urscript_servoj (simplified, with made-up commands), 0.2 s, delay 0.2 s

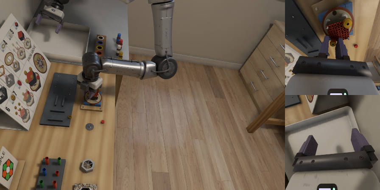R joints -62 -5 12 136 39 -33 124, 145 -257 927, 72 12 -68, 33 -92 19, 94. L joints 8 30 -41 113 28 -98 50, 344 172 879, 0 0 -100, -6 100 0, 21. Torso joints 586. Base. Camera 930 567 1657, -68 -18 -71, -47 85 23
right: servoj([-1.0879, -0.0914, 0.2104, 2.3769, 0.6723, -0.5751, 2.1560])
right: rq_move(0)
left: servoj([0.1436, 0.5154, -0.7240, 1.9724, 0.4874, -1.7077, 0.8809])
left: rq_move(198)
set_torso([0.586])
set_base([0.000, 0.000, 0.0000])

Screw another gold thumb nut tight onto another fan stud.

left: servoj([-0.0140, 0.2968, -0.4519, 1.9710, 0.2673, -1.8167, 1.5965])
set_base([0.000, 0.000, -0.0002])
